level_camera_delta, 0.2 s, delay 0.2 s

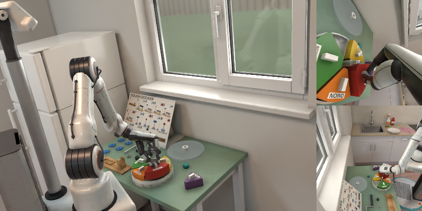R -144 842 1400, 23 85 -47, 92 -4 39, 0, tips 21 52 176, 23 81 178, 9 64 89, -14 60 80, -31 59 72. Base. Camera 957, -5 36 93, 99 15 0

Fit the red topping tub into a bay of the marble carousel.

R497508504500501501500t502516495i502484494m500499500r500500500l501500500 B500500500
